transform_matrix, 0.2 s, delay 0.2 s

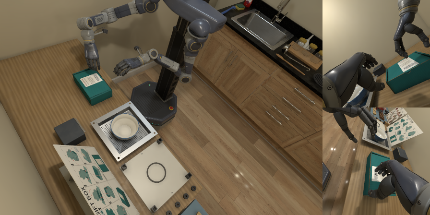R 543 -116 917, -10 0 -100, 38 93 -4, 62, tips 15 8 124, 21 85 125, 4 86 126, -13 86 122, -28 88 109. L 477 37 945, 71 -1 -71, -71 1 -71, 64, tips 15 -7 125, 21 -85 125, 4 -86 125, -12 -86 122, -27 -87 110. Base. Camera 942 696 1814, -49 -30 -82, -74 64 21
right matrix: -0.921 0.377 -0.098 0.543 0.379 0.925 0.000 -0.116 0.091 -0.038 -0.995 0.917; gripper: 0.062; thumb: 0.015 0.008 0.124; index: 0.021 0.085 0.125; middle: 0.004 0.086 0.126; ring: -0.013 0.086 0.122; little: -0.028 0.088 0.109
left matrix: -0.017 -0.708 0.706 0.477 -1.000 0.010 -0.014 0.037 0.002 -0.707 -0.708 0.945; gripper: 0.064; thumb: 0.015 -0.007 0.125; index: 0.021 -0.085 0.125; middle: 0.004 -0.086 0.125; ring: -0.012 -0.086 0.122; little: -0.027 -0.087 0.110
base: 0.000 0.000 0.000

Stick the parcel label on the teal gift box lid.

right matrix: -0.830 0.549 -0.100 0.504 0.551 0.835 0.015 -0.177 0.092 -0.042 -0.995 0.960; gripper: 0.063; index: 0.021 0.086 0.125; middle: 0.004 0.086 0.125
left matrix: -0.016 -0.708 0.706 0.477 -1.000 0.010 -0.013 0.037 0.002 -0.706 -0.708 0.944; gripper: 0.063; index: 0.021 -0.086 0.125; middle: 0.004 -0.085 0.125; little: -0.028 -0.091 0.108
